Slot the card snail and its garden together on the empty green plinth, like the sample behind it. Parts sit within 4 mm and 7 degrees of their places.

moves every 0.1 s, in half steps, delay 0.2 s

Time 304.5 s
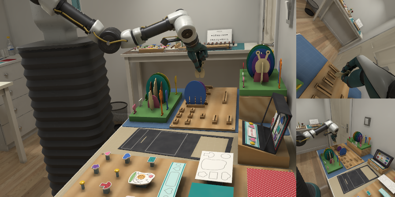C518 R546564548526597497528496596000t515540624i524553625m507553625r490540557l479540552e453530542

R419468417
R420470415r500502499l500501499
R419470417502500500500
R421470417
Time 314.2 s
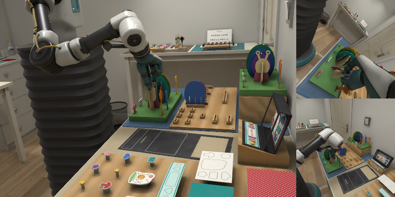C518 R494564489510599497529500596013t513534624i521557625m504567625r490543556l478542551e411531487

Ri500501500
Ri499497499
Ri499496499
hold
R499492504
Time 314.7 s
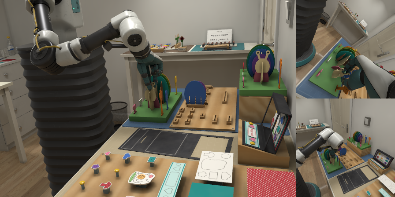C518 R494564488509600497529500596015t513534624i522560626m504567625r490543556l478542551e411531487

R501486506
R502478513
R505472517
R511458520
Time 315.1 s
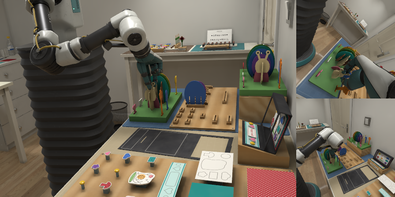C518 R495563489509600497529500596014t513534624i521559625m504567625r490543556l478542551e412530486

R513452517500500498500
R510464510
R503484505
hold
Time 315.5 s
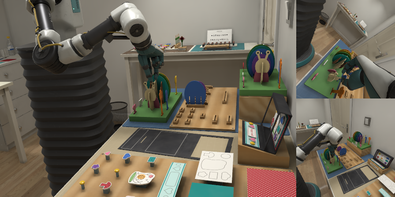C518 R497556492510599497529500596014t513534624i521559625m504567625r490543556l478542551e414530486

hold
R532504528499500496500t502499500i502502500m502496500r500497510l501497509
R566512554499500494500
R590516575499500492500m502496500
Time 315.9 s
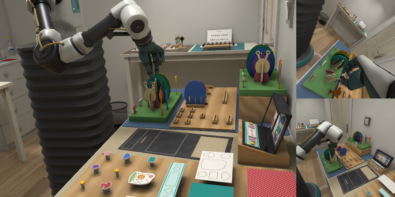C518 R498555493511599497529500596014t513534624i522559625m505566625r490542558l478541553e416530488

R595518574498500489500t501500500i501500500m501501500
R593518573498500489500t501506499i500497499m500499499r500501499l500500499
R591518571498500489500t501502500i500499500m500499500r500501500l501500500
R589516571498500489500t501506498i499497499m500496499r500500499l500500499
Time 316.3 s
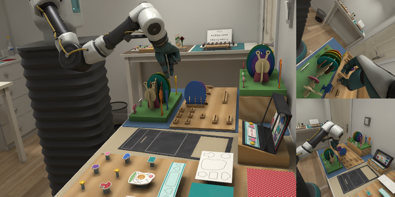C518 R517560506517599497529498596012t515534624i524560625m506564625r490540565l479539559e433536508

R587516570498500487500t500497501i500502501m500498501r500500501l500500501
R582516567500500490500i500502500
R573516560500500490500
R550518541
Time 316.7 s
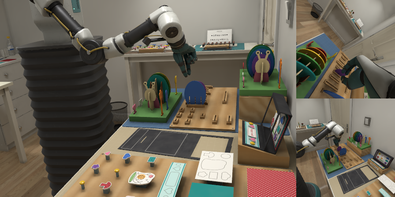C518 R534563520523597496529497596010t515535624i523560625m506561625r490540566l479539560e447533523

R526522523
R508516510
R501508504498500498500
hold
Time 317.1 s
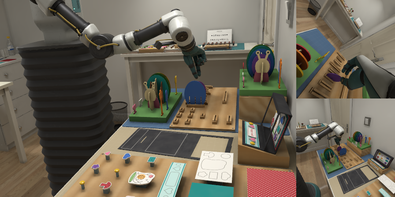C518 R542568525525597496529496596012t515534624i523560625m506561625r490541566l479539560e451530528

R499498504
hold
hold
hold
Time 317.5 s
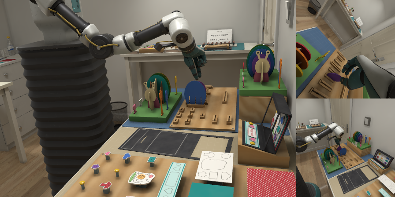C518 R542568525526596495529497596012t515534624i523560625m506561625r490541566l479539560e451530528

hold
hold
R496496501
hold
R496496501
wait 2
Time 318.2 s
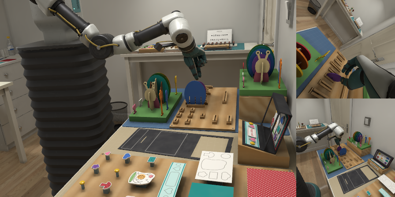C518 R542568525526596496529497596012t515534624i523560625m506561625r490541566l479539560e451530528

R500510502
R500526500500498500500
R500532502
R500528502
R500516502
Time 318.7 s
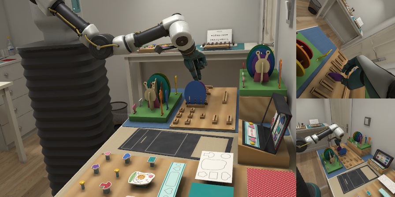C518 R542572525526596496528497596012t515534624i523560625m506561625r490541566l479539560e451530528

hold
hold
hold
Rt500505500i500496500m500495500
hold
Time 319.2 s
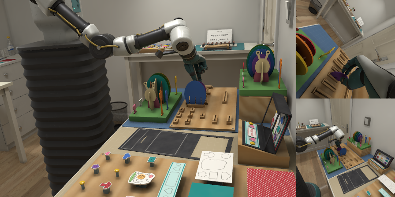C518 R542575525526596496528497596012t515534624i523560625m506561625r490541566l479539560e451530528

Rt500505500i500496500m500494500
Rt500505500i500496500m500494500
Rt500505500i500496500m500495500
Rt500500499i500495500m500499499
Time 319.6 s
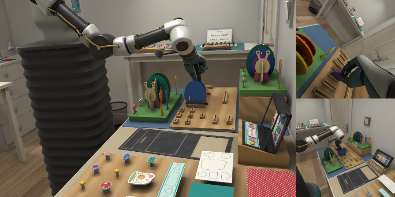C518 R542575525526596496528497596001t515539625i523556625m506554626r490541566l479539560e451530528

Rt500505498i500499499m500497498
Rt501513496i499497498m499494497r500500498l500500498
Rt502520493i498494497m499491496r500500497l501500497
Rt502520492i498492497m499490495
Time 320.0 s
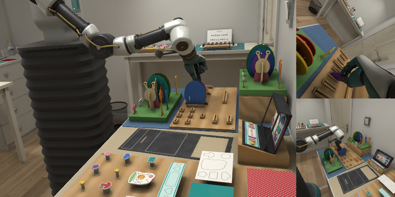C518 R542575525526596496528497596000t515540625i524554625m507553626r490541566l479539559e451530528

Rr500500497l501501497
Rm499489495r500500497
Rr500500497l500500498
Rr500500497l500500498
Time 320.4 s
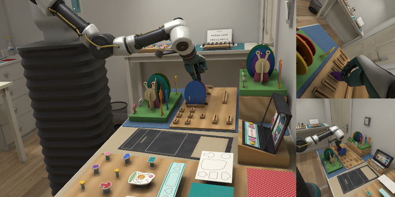C518 R542575525526596496528497596000t515542624i523554625m507553626r490540561l479540556e451530528

hold
R497492504r500501497l500501498
R498468502
R494440501
R487412496m498489494r499501499l500501498
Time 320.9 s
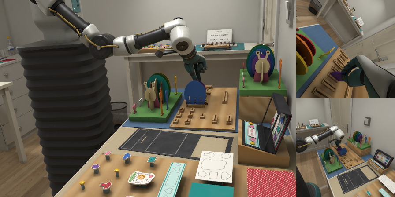C518 R542573525526596496528497596000t516541624i523554625m507553626r490541557l479541553e451530528

R473398491
R454398482502500500500
R434410472r500501499
R415430465
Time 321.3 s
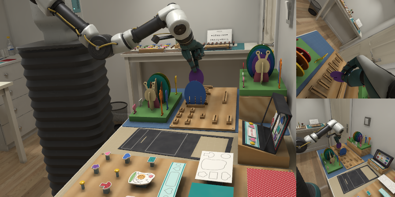C518 R538556523527596496528496596000t516541624i523554625m506553626r490542557l478542551e450531525

R406446459504500501500
R398454456
R397460453
R396462455504500501500
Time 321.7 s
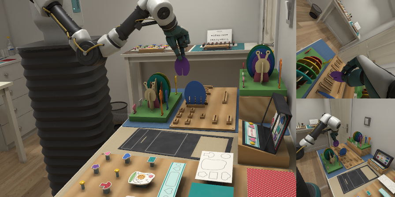C518 R521544515527596497528495596000t516541624i523554625m506553626r490543556l478542551e437535511

R398470458
R411496466504498503500
R431524476504498503500
R462542487
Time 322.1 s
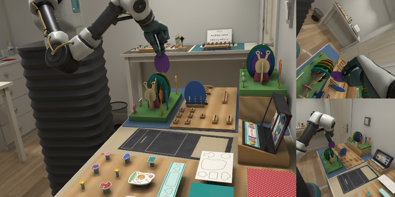C518 R501540507527596499528494596000t516541624i523554625m506553626r490543556l478542551e416531488

R485540495
R498528500
R502512502t501518493i498491496m500490495
hold
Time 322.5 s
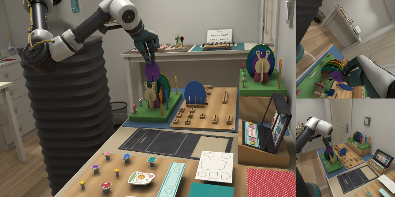C518 R496547505526597500527493596000t516541624i523554625m506553626r490543556l478542551e407529484

hold
hold
R500498502
hold
hold
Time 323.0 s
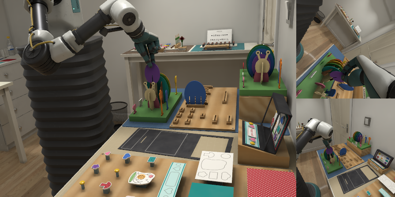C518 R496548505526597500527493596000t516541624i523554625m507553626r490543556l478542551e406530484

hold
hold
hold
R502498502
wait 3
R501510504498492500500
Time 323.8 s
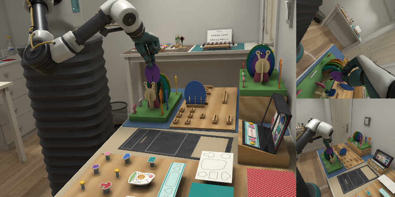C518 R497548505526597500527493596000t516541624i523554625m507553626r490543556l478542551e407530485

R503524505496486499500
R504534503496488499500
R502534500
R500524502
R498514502
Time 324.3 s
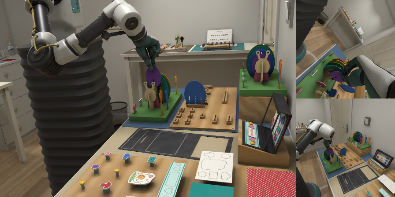C518 R497553505526596500521494598000t516541624i523554625m507553626r490543556l478542551e408533488

hold
R500500502
hold
hold
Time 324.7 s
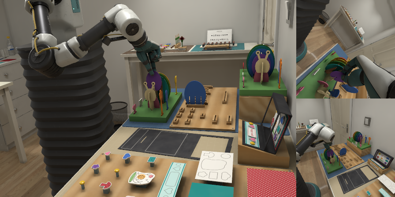C518 R497556505526596500521494598000t516541624i523554625m507553626r490543556l478542551e408534489

hold
R500500502500500502500
R499500504497498504500
R499504504495498503500
R499508504
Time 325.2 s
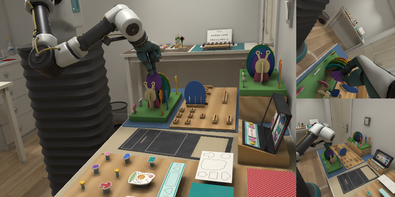C518 R497556505525597500521495598000t516541624i523554625m507553626r490543556l478542551e409534490

R500510502
R500512502
R500512502
R500512502
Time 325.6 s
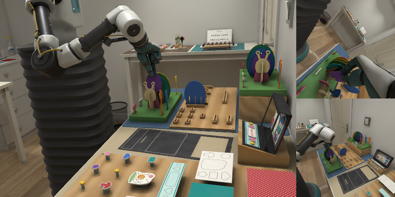C518 R497558505525597498520497598000t516541624i523554625m507553626r490543556l478542551e409535492

R500510502
R500510502
R500512502
R500512502
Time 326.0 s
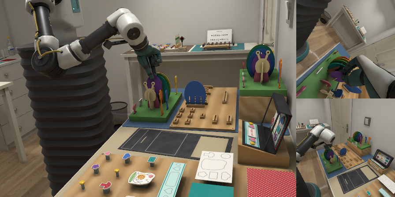C518 R497560505525597498520497598000t516541624i523554625m507553626r490543556l478542551e409536493

R500510502
R500510502
R500508502
Ri499492497
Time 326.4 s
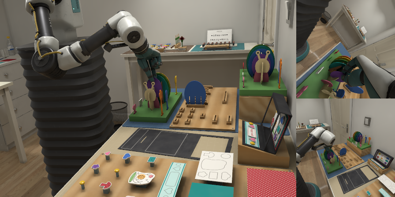C518 R497563505525597498520497598000t516541624i523554625m507553626r490543556l478542551e408537493

hold
hold
hold
hold
Rt500509497i499496499m499495498
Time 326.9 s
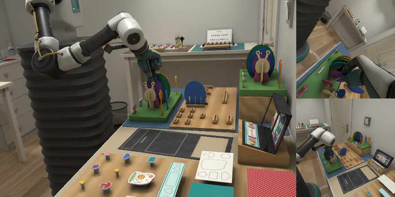C518 R497563505525597498520497598000t516541624i524554625m507553626r490543556l478542551e408537494

Rt499500500i499500500m500499500
Rt500498500i500502500m500502500
Rt500496500i500504500m500504500
Rt500493499i501507499m500509499r500499502l500499501
Ri500505500m499507499r500497503l500498505
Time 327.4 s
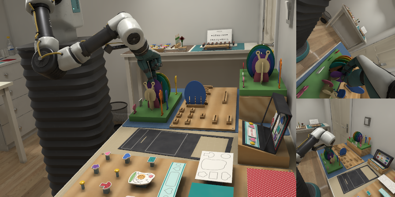C518 R497563505525597498520497598002t515539625i524556625m508554626r490543556l478542551e408537494

Rt500497500i500502500m499506500r500498506l500499504
R501498504m499505501r500499504l501498504
R501486504r500500503l501499504
R499466504502500500500r500500502l501500504
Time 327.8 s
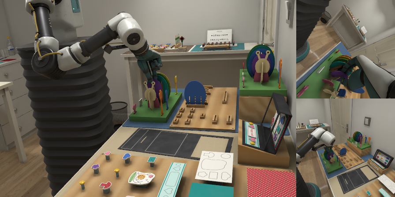C518 R497563505525597498520497598012t515533624i524561625m506559624r490540561l478540555e408537494

R500460498508502501500r500500502
R504472489520504503500m500500501r500500502
R508490479528506505500m500498500r500500502l500500501
R510500475532506506500r500500502
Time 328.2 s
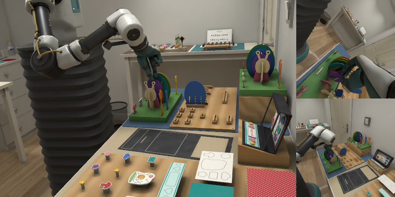C518 R497558504524597501521493598014t515533625i524561625m506563625r490540564l479539559e408534489

R507502481524504504500
R506500491514502502500m500499500
R500498498506500501500
hold
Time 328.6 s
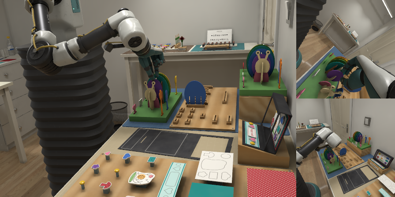C518 R498559501521596518525477594013t515533625i524561625m506561625r490540566l479539560e409530485

hold
hold
R500498502
hold
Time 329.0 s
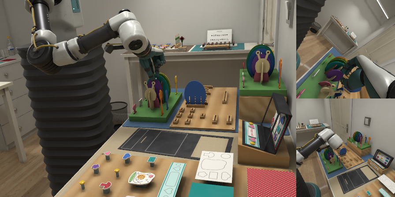C518 R498559500521596520525475594013t515533625i524561625m506561625r490540566l479539560e409530485

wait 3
R502496502
R502500502
R502504502
R499508504
R499508504
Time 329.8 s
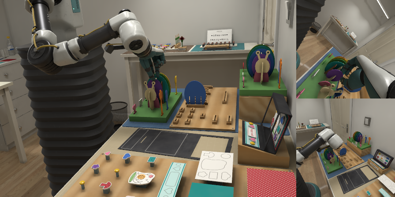C518 R499559500521596520525475594013t515533625i524561625m506561625r490540566l479539560e410530486

R498510502
R498510502
R500512502i500500501
R500512502
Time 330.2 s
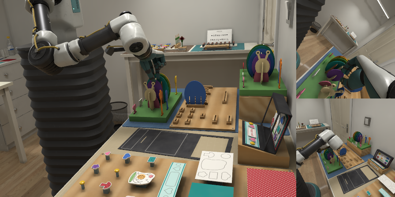C518 R499561501521596520525475594013t515533625i524561625m506561625r490540566l479539560e410531486

R500510502
R500510502
R499508504
hold
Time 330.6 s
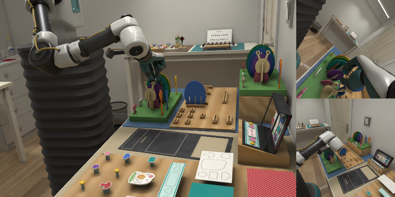C518 R499563501521596520525475594013t515533625i524561626m506561625r490540566l479539560e410532487

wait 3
Ri500501500
hold
hold
R500494502i500501500
R497488504500500500500
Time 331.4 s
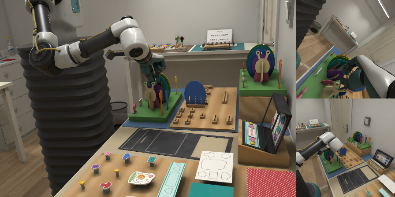C518 R499564501521596520525475594013t515533625i524560625m506561625r490540566l479539560e410532488

R497480504
R497476506501500496500
R486484512503498484500i500499500
R470496519507496471500
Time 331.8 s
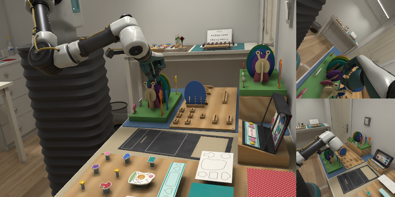C518 R499561501522595520524475594013t515533625i524561625m506561625r490540566l479539560e409531486

R459506523509494463500
R462512522509496461500
R475522516507498473500
R488532508502498486500
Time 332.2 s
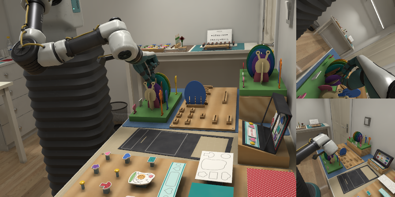C518 R493562505541588525515466593013t515533625i524560625m506561625r490540566l479539560e394526480

R499526504
R501514504
R502502502
hold
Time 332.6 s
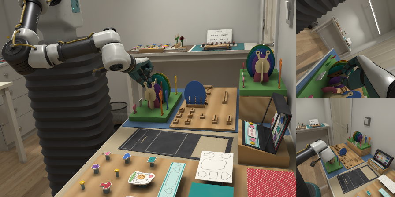C518 R492567506546585527512464593013t515533625i524560625m506561625r490540566l479539560e392527481

hold
hold
hold
R501496504
R501496508
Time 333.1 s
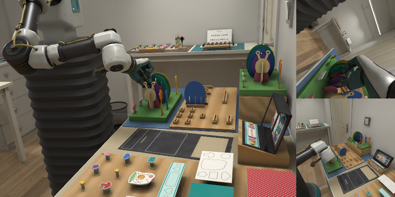C518 R492567506546585527512464593013t515533625i524560625m506561625r490540566l479539560e392527481

R502496511
hold
hold
R501496504
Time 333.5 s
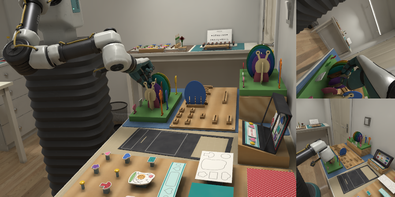C518 R492567507546585526513464593013t515533625i524560625m506561625r490540566l479539560e392528481

hold
hold
R500498502
hold
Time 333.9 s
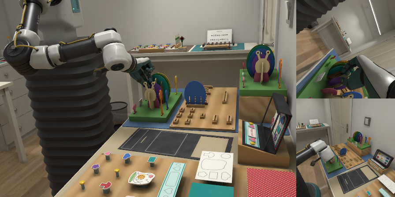C518 R492567507546585526513464593013t515533625i524560625m506561625r490540566l479539560e392528481

hold
R500492502
R498488502
R498480500
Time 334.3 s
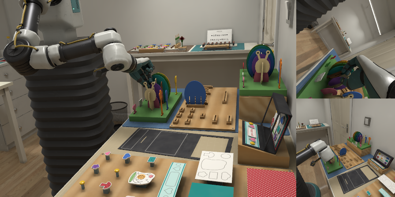C518 R492567507546585526513464593013t515533625i524560625m506561625r490540566l479539560e392528481

R498474498
R505460497
R508450499498500502500
R508460501
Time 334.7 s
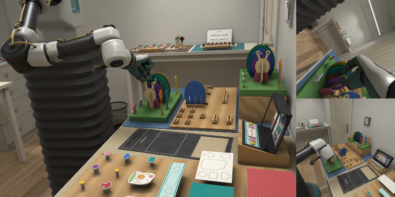C518 R492562506546585526513464593013t515533625i524560625m506561625r490540566l479539560e391524478

hold
hold
hold
R536488500495504505500
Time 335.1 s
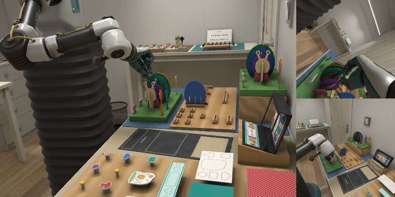C518 R493557506545585526513465593013t515533625i524560625m506561625r490540566l479539560e392522476

R576482497488506510500
R606488496483508513500
R612506496483508517500
R611514495483510517500
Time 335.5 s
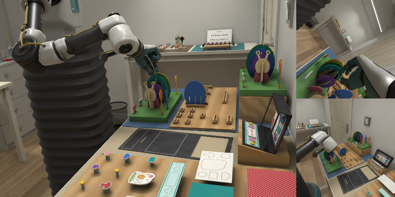C518 R504556504542589519517471594012t515533625i524560625m506561625r490540566l479539560e406531486

R609516495481510517500
R596514495481508515500
R584510497483506513500
R563506497488504510500
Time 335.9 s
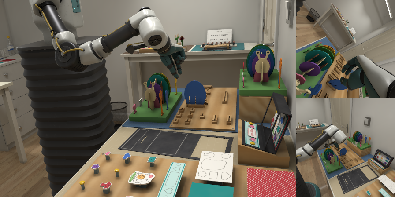C518 R525559503532595508525484595012t515533625i524560625m506561625r490540566l479539560e434533502

R545504500491504506500
R524502500
R510500500496502499500
R502498500
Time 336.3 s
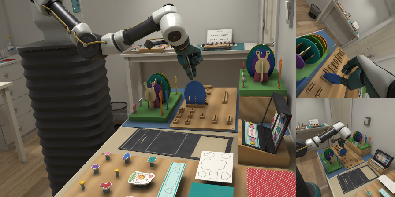C518 R535561502526596501528491596012t515533625i524560625m506561625r490540566l479539560e447527509

hold
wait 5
R496496501
hold
hold
